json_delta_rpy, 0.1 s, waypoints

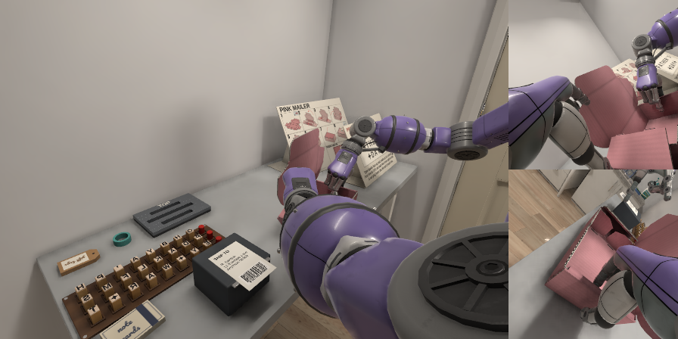R 500 -129 41, 18 0 -98, -8 100 -2, 15, tips 15 25 124, 15 67 125, 6 43 69, -10 41 63. L 466 141 148, 44 -53 -73, -49 54 -69, 72, tips 15 12 123, 16 -106 124, 6 -43 77, -10 -40 67. Base. Camera 177 614 449, 62 -68 -39, -73 -68 1

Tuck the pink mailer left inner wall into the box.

{"right": {"position": {"x": 0.2, "y": -0.2, "z": -2.9}, "rotation": {"roll": -0.1, "pitch": 0.2, "yaw": 0.0}, "grip": 0.14, "thumb": {"thumb_x": -0.1, "thumb_y": 0.1, "thumb_z": 0.0}, "index": {"index_x": -0.6, "index_y": -0.3, "index_z": 0.2}, "middle": {"middle_x": 0.6, "middle_y": 0.7, "middle_z": 2.0}, "ring": {"ring_x": 0.0, "ring_y": 0.0, "ring_z": 0.1}}, "left": {"position": {"x": 0.3, "y": 0.0, "z": -0.2}, "rotation": {"roll": -0.4, "pitch": 0.5, "yaw": 0.4}, "thumb": {"thumb_x": 0.5, "thumb_y": -0.9, "thumb_z": 0.3}, "index": {"index_x": -0.1, "index_y": -0.2, "index_z": -0.1}, "middle": {"middle_x": -0.1, "middle_y": 0.0, "middle_z": -1.6}, "ring": {"ring_x": -0.1, "ring_y": 0.2, "ring_z": -1.0}}, "base": {"forward": -0.6, "left": 0.0, "turn_left": 0.0}}
